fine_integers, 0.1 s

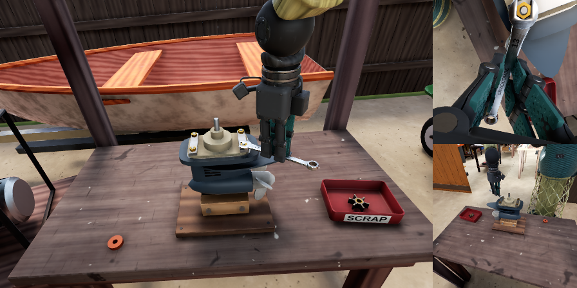R 654 -350 256, 1 -1 -100, 91 -40 2, 13. Base. Camera 236 -330 553, 80 20 -56, 20 -98 -7
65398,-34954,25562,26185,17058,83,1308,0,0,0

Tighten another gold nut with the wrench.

63638,-33611,25662,28490,13308,-16,0,0,0,2
